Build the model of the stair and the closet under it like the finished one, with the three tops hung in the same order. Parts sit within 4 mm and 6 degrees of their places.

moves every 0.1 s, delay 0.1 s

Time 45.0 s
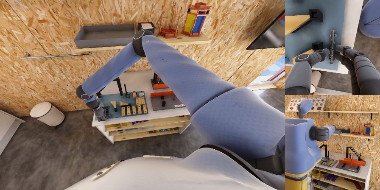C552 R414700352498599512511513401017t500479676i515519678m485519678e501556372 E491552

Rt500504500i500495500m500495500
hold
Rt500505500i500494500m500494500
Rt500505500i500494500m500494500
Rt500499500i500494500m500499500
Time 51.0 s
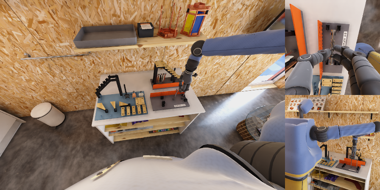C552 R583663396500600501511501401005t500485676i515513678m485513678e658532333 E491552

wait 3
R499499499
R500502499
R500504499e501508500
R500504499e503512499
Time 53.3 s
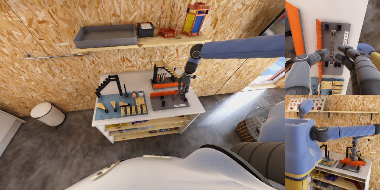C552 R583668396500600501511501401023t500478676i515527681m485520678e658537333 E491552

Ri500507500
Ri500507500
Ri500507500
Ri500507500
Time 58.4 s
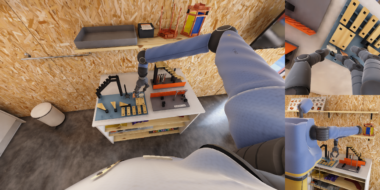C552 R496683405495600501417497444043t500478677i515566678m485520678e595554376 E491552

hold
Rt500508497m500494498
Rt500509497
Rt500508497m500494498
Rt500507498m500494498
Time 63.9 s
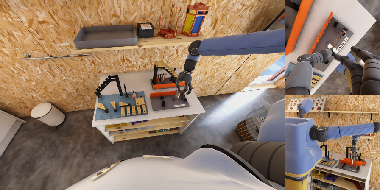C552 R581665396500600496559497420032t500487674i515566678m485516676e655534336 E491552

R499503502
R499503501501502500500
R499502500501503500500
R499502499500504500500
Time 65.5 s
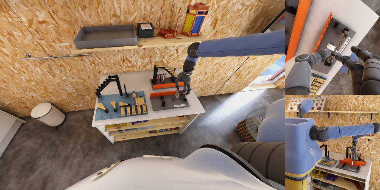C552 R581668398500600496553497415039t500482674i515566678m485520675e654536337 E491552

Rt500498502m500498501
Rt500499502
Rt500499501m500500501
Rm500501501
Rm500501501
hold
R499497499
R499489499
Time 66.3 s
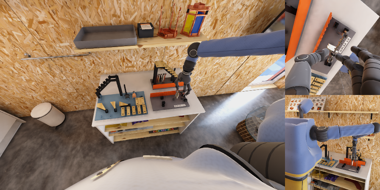C552 R581668398500600496553497415042t500478676i515566678m485520678e654536337 E491552

R498480499
R493479498e500491499
R486482498500502500500e495491504
R472486500500505500500e485494514
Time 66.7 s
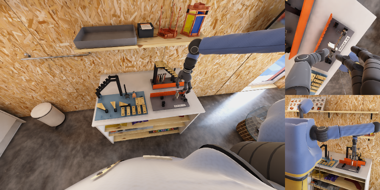C552 R580662398500600496553497415042t500478676i515566678m485520678e655533336 E491552

R458490500500509500500e477497522
R451494500500514500500e473499525
R448496500500519500500
R448498499500521500500
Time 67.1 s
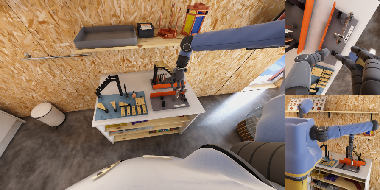C552 R563658398499600497540497408042t500478676i515566678m485520678e646530345 E491552

R447500499500522500500
R448501499500523500500e467506525
R448501499501523500500e465505524
R447501499501523501500e466508522
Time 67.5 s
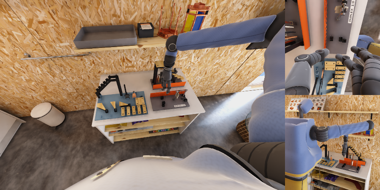C552 R541658399498600497507497400042t500478676i515566678m485520678e631532357 E491552

R447502499500522501500e466510521
R448504499500522500500e464513521
R448504500501523500500e461512520
R448505500501523500500e462511518
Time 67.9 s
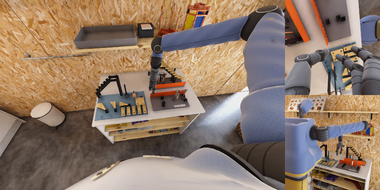C552 R517660399497600498473497404042t500478676i515566678m485520678e614536367 E491552

R448504499501522501500e461513516
R448506499500522501500e459515515
R447506499500522500500
R448508499501522500500
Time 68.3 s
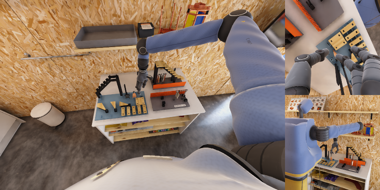C552 R494663400496600499441497419042t500478676i515566678m485520678e595540375 E491552

R449509499501520500500e458514511
R452510499501515501500e452500508
R457512499501510501500e457498506
R469512499500506500500e469507504
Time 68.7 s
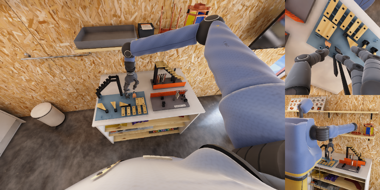C552 R472667400496600500420497440042t500478676i515566678m485520678e574544380 E491552

R480510500
R489509499
R495505499501500501500
hold
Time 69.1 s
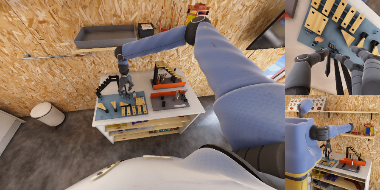C552 R463673400497600500417497444042t500478676i515566678m485520678e563547382 E491552

R499499499
hold
hold
hold
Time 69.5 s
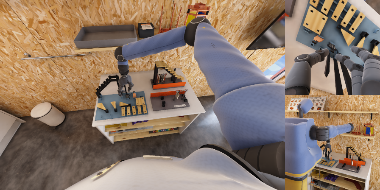C552 R462674400496600500417497445042t500478676i515566678m485520678e563547382 E491552

hold
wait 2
R499506499
R500512499
R500513499
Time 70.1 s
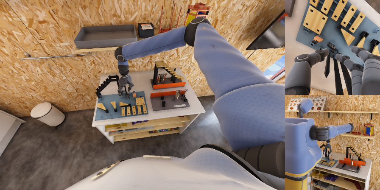C552 R462675400496600501417497444042t500478676i515566678m485520678e563548382 E491552

R499510499
R499506499
R499503499
hold
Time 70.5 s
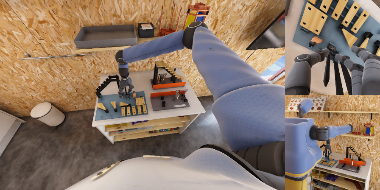C552 R462680400496600500417497444042t500478676i515566678m485520678e563552382 E491552

hold
R500499499
hold
hold
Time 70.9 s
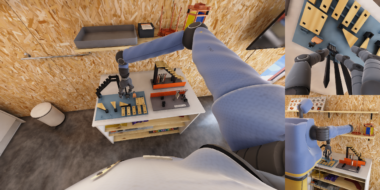C552 R462680401496600501417497444042t500478676i515566678m485520678e563552382 E491552

hold
Rt500508498m500494498
Rt500508497
Rt500508497m500494498
Rt500507498m500494498
hold
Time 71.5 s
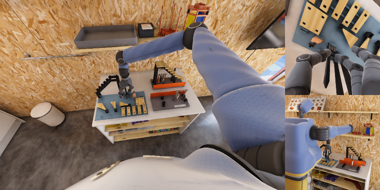C552 R462681400496600501417497444034t500485674i515566678m485516676e563552382 E491552

hold
Rm500493497
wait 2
R499490499m500494498
R500481498
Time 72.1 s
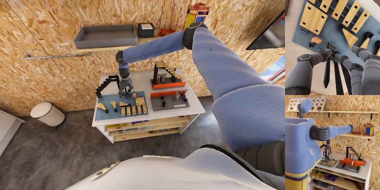C552 R462681400496600501417497444032t500487674i515566678m485516676e563552382 E491552

R505479494e509487500
R513481488500499500500e517486499
R525483481500496500500
R535484476500492500500
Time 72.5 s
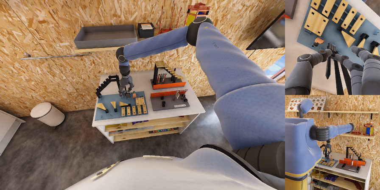C552 R465673398496600501417497444032t500486674i515566678m485516676e567546381 E491552

R540487473499487500500
R542489473499484500500
R544489475499482500500e543488489
R545490477499480500500e544487487
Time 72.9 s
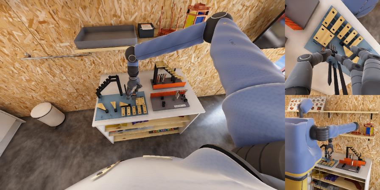C552 R482668387495600500429497430032t500487674i515566678m485516676e585542378 E491552

R546491478499480500500e544490485
R547491480499480500500e548491482
R547493482499480500500e545493481
R548493483499480500500e547493478
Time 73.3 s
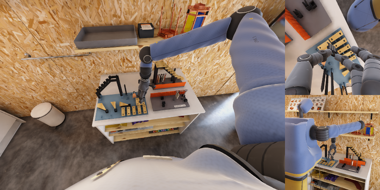C552 R502663378494600499453496412032t500487674i515566678m485516676e605536371 E491552

R548492486499480500500
R549494488498480499500
R550493491499480499500
R550494493499480499500e542495471
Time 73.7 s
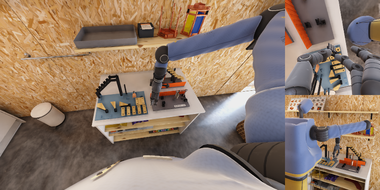C552 R524660371495600496482495402032t500487674i515566678m485516676e626533361 E491552

R550494496499480500500e542494468
R550495498499480500500e541498467
R551496502499480499500e538500468
R549497506499480499500e531500471
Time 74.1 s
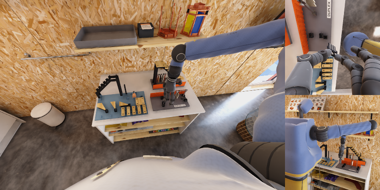C552 R547659369496600494514495401032t500487674i515566678m485516676e645531346 E491552

R548498510499480499500e528501472
R547499513499481499500e524502475
R545500519500483499500e519502479
R542503524500485499500e514503485
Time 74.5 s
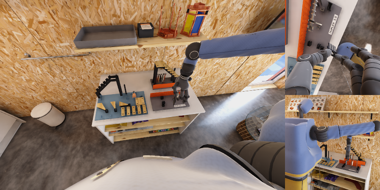C552 R569658374498600492543493410032t500487674i515566678m485516676e657531333 E491552

R536506526500488499500e506504493
R526508527500492499500e501503500
R515509524e496505506
R507508519501499499500e494503508
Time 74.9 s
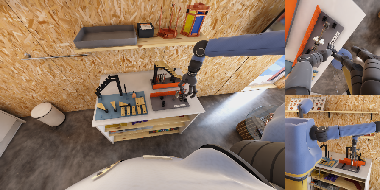C552 R585661385500600491559493419032t500487674i515566678m485516676e660532330 E491552

R501506511
R499503505
hold
R499498500
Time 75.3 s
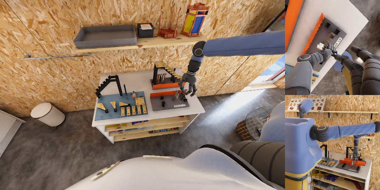C552 R588665391501600491559492420032t500487674i515566678m485516676e658533332 E491552

hold
hold
hold
hold
hold
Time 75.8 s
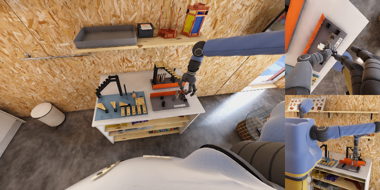C552 R588665391501600491559493420032t500487674i515566678m485516676e658533332 E491552

R499498503501500500500
R498498508
R497498511501500501500
R497499510
R498502508501500500500
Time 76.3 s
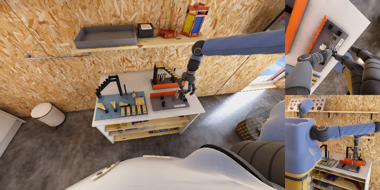C552 R587665395500600492559494420031t500488674i515566678m485517677e657533333 E491552

R498503506
R499504504
R499503503
R499503501501501500500
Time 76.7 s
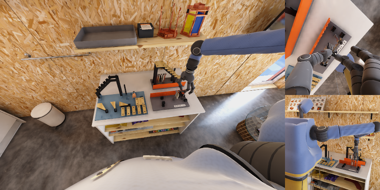C552 R587667398500600493559494420032t500487674i515566678m485517677e656533335 E491552

R499502500501503500500
R499501499500504500500
R499501498500503500500
R499501498500503500500
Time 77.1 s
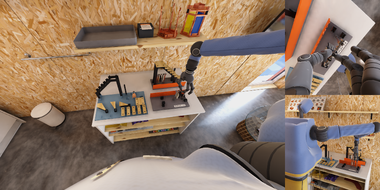C552 R587668399499600493556495418032t500487674i515566678m485517677e656535336 E491552

R499501499500503500500
hold
hold
hold
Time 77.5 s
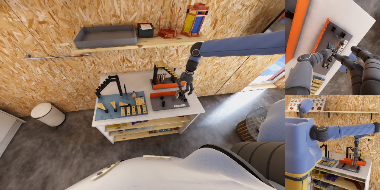C552 R587669399499600493553495416032t500487674i515566678m485517677e656535336 E491552

Rt500497499m500503499
hold
Rt500497499
Rt500496500m500504500
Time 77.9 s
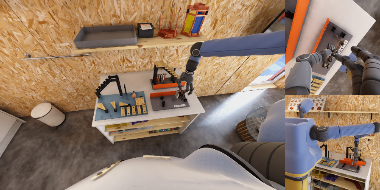C552 R587669399499600493553495416035t500485673i515566678m485519676e656535336 E491552

Rt500495502m500502501
Rm500499501
Rt500497502
Rt500498502m500498501
Rm500500501
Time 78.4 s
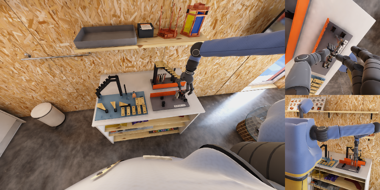C552 R587669399499600493553495416041t500479675i515566678m485520677e656535336 E491552

Rm500501501
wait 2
R500489498
R499479499e501491497
R493477499500501500500
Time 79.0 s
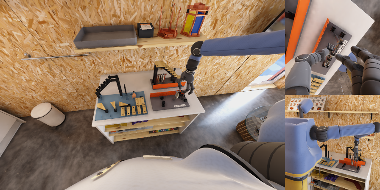C552 R587666398499600493553495416042t500478677i515566678m485520678e656535335 E491552

R484481499500503499500
R471486500500506499500
R458489501500511500500
R451493500501517500500e476499523
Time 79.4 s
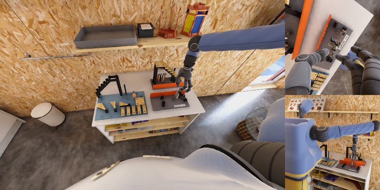C552 R577659399499600494547495412042t500478677i515566678m485520678e653530338 E491552

R448497500501522500500e476500523
R447499500501524500500e474504524
R447500499500525500500e473507524
R448500500500525500500e471508524
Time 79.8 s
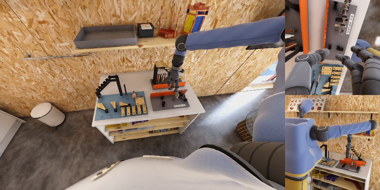C552 R555658400498600495515496401042t500478677i515566678m485520678e642530348 E491552

R448501500501525500500e470508523
R447502500501525500500e468509523
R447503500501525501500e466510522
R447504500501525501500
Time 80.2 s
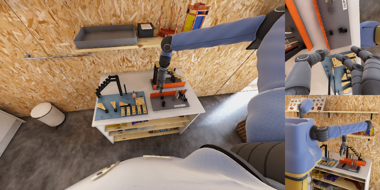C552 R532660400496600497477496403042t500478677i515566678m485520678e627533360 E491552

R447505500501525500500
R448505500501525500500
R448506500501525500500e459513519
R448507500501525500500e456513518
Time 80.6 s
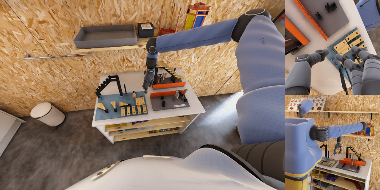C552 R509662401496600499442497419042t500478677i515566678m485520678e610538369 E491552

R448509499501523500500e457515516
R451511500501518500500e459516514
R457512500500513500500e461518511
R468512500500507501500e473513507
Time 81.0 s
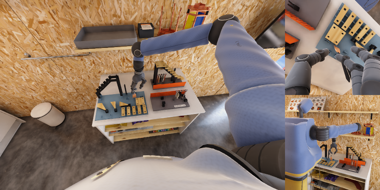C552 R487668402496600501419498441042t500478677i515566678m485520678e590545377 E491552

R480513498501503501500e484513505
R489506500
R495506498
R498502499
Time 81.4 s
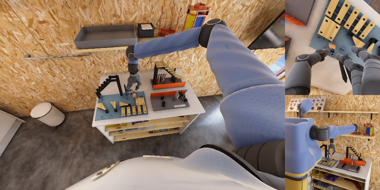C552 R479673402496600502416497445042t500478677i515566678m485520678e581548379 E491552

hold
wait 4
R500499498
hold
hold
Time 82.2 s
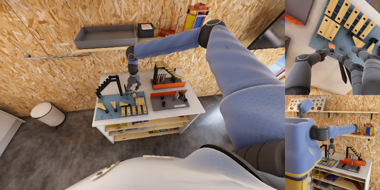C552 R479673402496600502416497445042t500478677i515566678m485520678e581549379 E491552

hold
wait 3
R499505500499499500500
R500510500
R500511500
